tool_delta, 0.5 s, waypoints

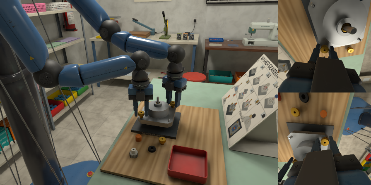R -4 434 688, 0 100 0, -100 0 3, 32. L 142 434 765, 0 100 0, -75 0 66, 32. Base. Camera 1367, -1 44 90, 100 3 0

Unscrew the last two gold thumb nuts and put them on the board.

R500500500500500510468 L500500499500500511468 B500500500
